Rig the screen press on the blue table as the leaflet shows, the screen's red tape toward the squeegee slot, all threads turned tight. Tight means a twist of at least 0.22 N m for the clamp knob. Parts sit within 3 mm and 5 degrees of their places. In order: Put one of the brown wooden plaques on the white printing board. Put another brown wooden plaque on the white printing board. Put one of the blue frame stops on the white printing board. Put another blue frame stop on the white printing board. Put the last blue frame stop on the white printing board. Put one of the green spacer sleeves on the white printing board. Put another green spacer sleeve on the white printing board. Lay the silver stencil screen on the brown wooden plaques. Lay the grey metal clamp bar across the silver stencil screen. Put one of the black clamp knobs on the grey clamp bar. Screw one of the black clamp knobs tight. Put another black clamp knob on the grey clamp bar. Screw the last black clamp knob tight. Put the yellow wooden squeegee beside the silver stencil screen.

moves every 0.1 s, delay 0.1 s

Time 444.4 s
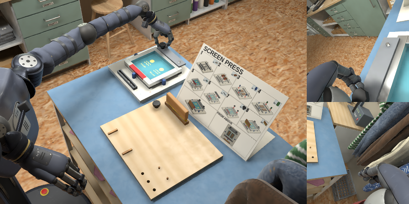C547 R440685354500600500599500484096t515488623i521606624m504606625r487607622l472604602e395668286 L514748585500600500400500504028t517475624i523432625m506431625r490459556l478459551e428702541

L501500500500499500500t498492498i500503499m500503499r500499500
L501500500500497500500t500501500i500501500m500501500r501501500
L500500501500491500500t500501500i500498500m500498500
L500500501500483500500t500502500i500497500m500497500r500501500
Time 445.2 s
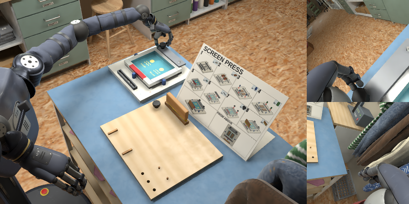C547 R440684354500600500599500484096t515488623i521606624m504606625r487607622l472604602e395668286 L514748585499600500408500461038t517480624i524428625m506427625r490458556l478459551e419701546

L501500500499457500500r500501506l501502505
L501499500499454500500r500501504l500501504
L500501500500450500500t499501500l500501503
L500500500500450500500r499499504l500500502
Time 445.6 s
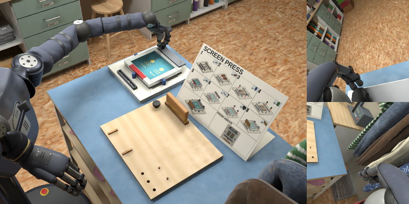C547 R440685354500600500599500484096t515488623i521606624m504606625r487607622l472604602e395668286 L514748585500600500451500413040t516481624i524426625m506426625r490460561l478460555e422701544

L501500499500457500500
L501500499500463501500
L500501499500469501500r500500502l500500502
L499501498500482501500
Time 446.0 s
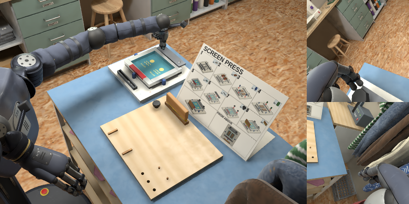C547 R440685354500600500599500484096t515488623i521606624m504606625r487607622l472604602e395668286 L515748585501600500515500401040t516481624i524426625m506426625r490459565l478460557e443702530

hold
Lr500501501l501500501
hold
Ll501500501
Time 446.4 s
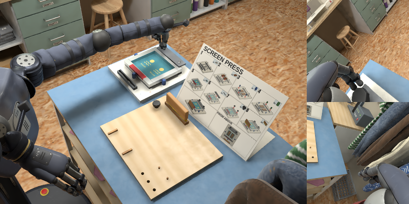C547 R440684354500600500599500484096t515488623i521606624m504606625r487607622l472604602e395668286 L514748585500600501520500402040t516481624i524426625m506426625r490460566l478461559e445701528

Lt499498500i500501500m500501500
Lt499490500i500510500m500510500
L500500500499501500500t500496500i500501500m500501500r500500499
L499500500499505500500t500499500i500501500m500501500
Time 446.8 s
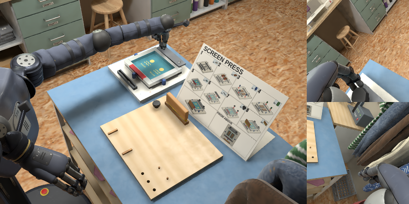C547 R440685354500600500599500484096t515488623i521606624m504606625r487607622l472604602e395668286 L514748585500600500520500402032t515477624i524430625m506430625r490460566l479461559e445701528

L500500499500510500500t500496499i499502499m500502499
L500500500500521500500t501489498i499507499m500507499r500500498l500500498
L500500500500535500500t501483496i499509498m500509497r500500497e460499532
L500499500500543499500i499509498m500509497l501500497
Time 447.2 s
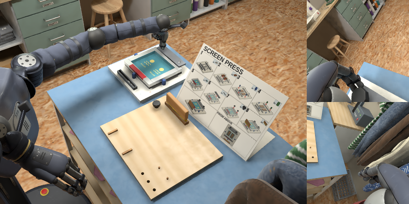C547 R441685354500600500599500484096t515488623i521606624m504606625r487607622l472604602e395668286 L514748585500600500496500400030t515475624i523431625m506431625r490460565l479460558e438703533

L499499500499546499500t501483495r500500497
L500499500499546500500r500500497l501499498
L500499500500545500500l500500498
L500499500500543499500r500500497l500500498
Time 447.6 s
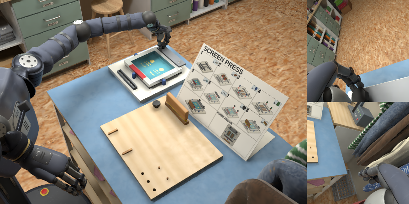C547 R440684354500600500599500484096t515488623i521606624m504606625r487607622l472604602e395668286 L514748585499600500428499431028t516475624i523432625m506431625r490460561l479460555e419701546

L500499500500540499500
L500499500500538499500r500499497l500499498
L501499500500537500500
L501498501500535500500
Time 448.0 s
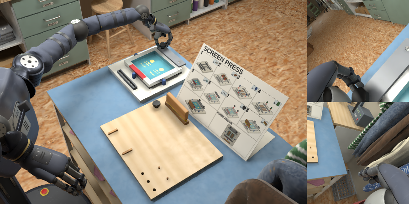C547 R440684354500600500599500484096t515488623i521606624m504606625r487607622l472604602e395668286 L514748585499600500402500481029t516475624i523432625m506432625r490460558l478459553e421702545

L501499500500525499500r500499498l500499498
L500499499500511499500
Lt498482496m500506499r500499499
hold
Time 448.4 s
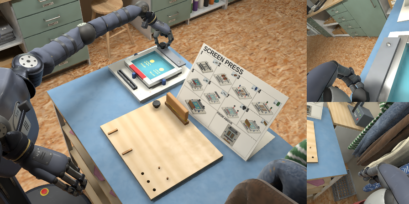C547 R440685354500600500599500484096t515488623i521606624m504606625r487607622l472604602e395668286 L514748585501600500400501504029t517476624i523432625m506432625r490459556l478458551e427702541

Lt498484496i500506499m500506498r500499500
L501499500500499501500t500493499i500503500m500503499
L501499500500497500500t501500500i500499500m500500499r500501500
L500499500500490500500t501502500i499498500m500498500r500501500
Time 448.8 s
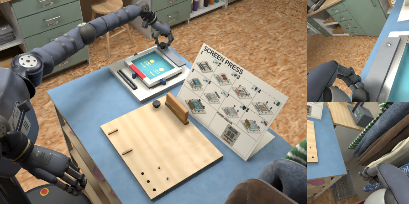C547 R440685354500600500599500484096t515488623i521606624m504606625r487607622l472604602e395668286 L514748585500600500400500502030t516477625i524432625m507432625r490458556l478458551e427702541

L500500500500482500500t501502500i499496500m500497500
L500500499500473500500t501503500i500496500m500496500
L500500499500466500500
L500500499500463500500m500497500r500500501l500501501
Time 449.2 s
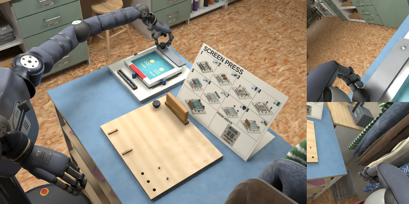C547 R440684354500600500599500484096t515488623i521606624m504606625r487607622l472604602e395668286 L514748585500600500404500471037t516480625i523428625m507428625r490459556l478458551e420702545

L500500499499460500500t499501500i500498500r500501502
L500500500499457500500r500500505l501502505e511497496
L500500500500453500500m500499500r500501504l501501504
L501500500500449500500r500500503l501502504
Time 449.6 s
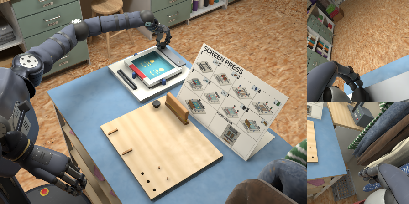C547 R440684354500600500599500484096t515488623i521606624m504606625r487607622l472604602e395668286 L514748585500600500438500421040t516481625i523426625m507426625r491460560l479460554e420700545

L501500500500451500500r500500502l500501504
L501500499500458501500r500500502l500500504
L500501499500463501500
L499500499500471501500t499500500r500500502
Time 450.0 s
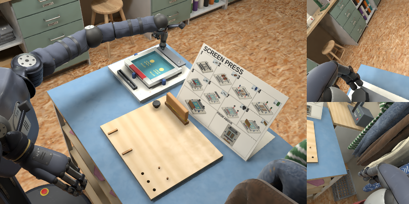C547 R441685354500600500599500484096t515488623i521606624m504606625r487607622l472604602e395668286 L515748585501600500501500400040t516481625i523426625m507426625r491460563l479461559e435702536

L498500498500485501500r500500502
hold
Lr499500502
hold
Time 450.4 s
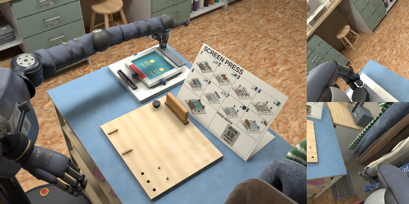C547 R440685354500600500599500484096t515488623i521606624m504606625r487607622l472604602e395668286 L514748585500600500521500402041t515481625i523426625m507426625r490460565l479461559e445701528

hold
L501500499500501500500t500496500i500503500m500503500
L500500500500503500500t500489500i500510500m500511500
L499500500500506500500t500494499i500502500m500502500
